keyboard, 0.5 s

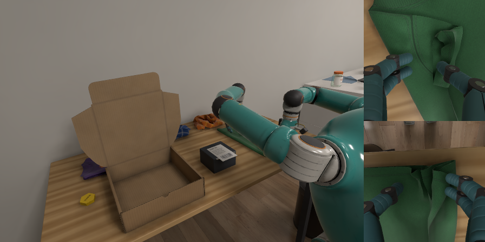R 420 521 810, -6 100 -3, -88 -7 -47, 64, tips 0 -41 146, 12 40 147, -12 40 147. L 257 522 1056, 0 99 14, 100 -1 8, 37, tips 0 28 145, 12 -26 146, -12 -26 146. Base. Camera 1362, -3 39 92, 100 9 0

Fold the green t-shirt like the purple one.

R> f2 L> a1 f2 s1 l1
